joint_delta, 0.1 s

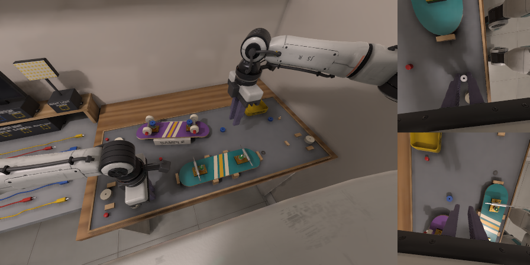R joints 90 52 -91 101 -90 89 -41, 470 -259 946, 0 0 -100, -100 0 0, 22. L joints 74 33 -100 121 69 -81 0, 326 100 821, 0 0 -100, -100 0 0, 17. Torso joints 386. Base. Camera 142 -21 1348, 59 -17 -79, -28 -96 0

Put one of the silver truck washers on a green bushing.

R500500500499500500500500 L499499500497500500499491 B500500500
